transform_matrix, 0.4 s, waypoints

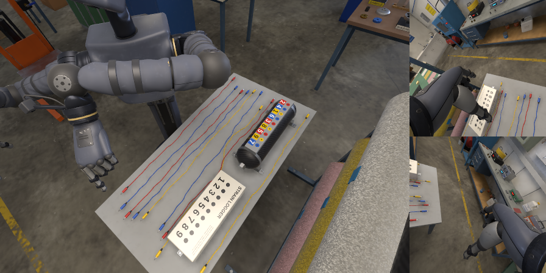R 364 -469 417, 0 0 -100, 100 0 0, 72, tips 15 -12 123, 16 105 124, 6 43 75, -10 40 66, -21 39 60. L 506 -82 504, 0 0 -100, -100 0 0, 72, tips 15 12 123, 15 -105 124, 6 -44 74, -10 -40 66, -21 -39 59. Base. Camera 769 172 978, -53 3 -85, 18 98 -8
right matrix: 0.000 1.000 -0.004 0.364 1.000 0.000 0.001 -0.469 0.001 -0.004 -1.000 0.417; gripper: 0.072; thumb: 0.015 -0.012 0.123; index: 0.016 0.105 0.124; middle: 0.006 0.043 0.075; ring: -0.010 0.040 0.066; little: -0.021 0.039 0.060
left matrix: 0.000 -1.000 -0.004 0.506 -1.000 0.000 0.000 -0.082 0.000 0.004 -1.000 0.504; gripper: 0.072; thumb: 0.015 0.012 0.123; index: 0.015 -0.105 0.124; middle: 0.006 -0.044 0.074; ring: -0.010 -0.040 0.066; little: -0.021 -0.039 0.059
base: 0.000 0.000 0.000

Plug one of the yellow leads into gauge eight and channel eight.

right matrix: 0.000 1.000 0.000 0.362 1.000 0.000 0.001 -0.469 0.001 0.000 -1.000 0.417; gripper: 0.071; index: 0.016 0.106 0.124; little: -0.022 0.039 0.060
left matrix: 0.001 -1.000 0.000 0.502 -1.000 -0.001 0.000 -0.081 0.000 0.000 -1.000 0.505; index: 0.015 -0.106 0.124; middle: 0.006 -0.044 0.075; ring: -0.010 -0.041 0.067
base: 0.004 0.000 0.104
